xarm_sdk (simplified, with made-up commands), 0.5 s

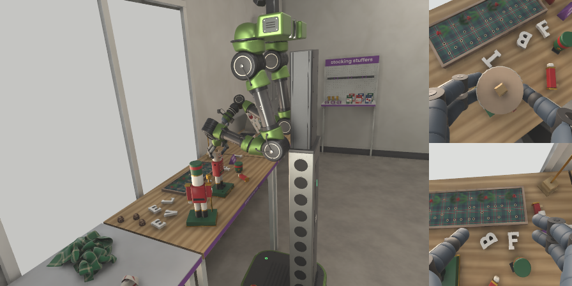R 457 -187 1144, 58 0 -81, 0 -100 0, 82, tips 0 -50 145, 12 49 146, -12 49 146. L 350 73 1087, 40 -32 -86, -63 -78 0, 44, tips 0 31 145, 12 -30 146, -12 -31 147. Base. Camera -322 1340 1597, 45 -84 -30, -89 -45 -9
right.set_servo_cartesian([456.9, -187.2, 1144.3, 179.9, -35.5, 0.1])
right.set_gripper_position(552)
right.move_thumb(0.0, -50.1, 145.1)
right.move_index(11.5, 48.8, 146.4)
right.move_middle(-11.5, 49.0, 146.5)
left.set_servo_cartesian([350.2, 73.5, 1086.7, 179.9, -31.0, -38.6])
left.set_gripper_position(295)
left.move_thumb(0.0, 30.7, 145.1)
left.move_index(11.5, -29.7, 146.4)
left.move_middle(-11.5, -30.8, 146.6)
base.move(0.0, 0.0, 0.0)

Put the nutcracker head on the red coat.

right.set_servo_cartesian([456.8, -187.3, 1144.3, 179.9, -35.5, 0.1])
right.set_gripper_position(555)
right.move_thumb(0.0, -51.2, 145.0)
right.move_index(11.5, 49.1, 146.4)
right.move_middle(-11.5, 49.4, 146.4)
left.set_servo_cartesian([350.0, 72.9, 1086.3, 179.9, -31.0, -38.7])
left.set_gripper_position(341)
left.move_thumb(0.0, 35.1, 145.3)
left.move_index(11.5, -33.8, 146.5)
left.move_middle(-11.5, -35.0, 146.7)
base.move(0.0, -0.1, 0.0)
